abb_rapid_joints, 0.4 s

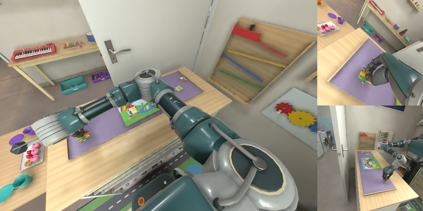R joints 82 5 -93 100 45 -88 92, 492 167 61, -1 -1 -100, 100 8 -1, 4, tips 15 36 124, 23 55 126, 6 55 125, -10 41 62, -21 41 56. Torso joints 622. Base. Camera 118 -40 540, 53 -33 -78, -53 -85 0
MoveAbsJ [82.0,5.1,-93.5,99.6,45.0,-88.4,92.0], vmax, fine, tool0;
g_MoveTo 4.2;
Set_thumb [15.4,35.8,124.1];
Set_index [23.5,54.9,125.7];
Set_middle [6.2,55.2,125.4];
Set_ring [-9.5,41.0,61.5];
Set_little [-21.5,40.5,55.6];
Set_torso [622.3];
Set_base [0.0,0.0,0.0];

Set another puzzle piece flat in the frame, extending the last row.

MoveAbsJ [83.3,20.0,-93.8,105.8,45.8,-83.3,87.6], vmax, fine, tool0;
g_MoveTo 0.0;
Set_thumb [15.4,40.1,122.8];
Set_index [23.8,53.0,125.8];
Set_middle [6.1,52.9,124.3];
Set_ring [-9.6,41.1,61.5];
Set_little [-21.3,40.5,55.4];
Set_base [0.0,-0.1,0.0];
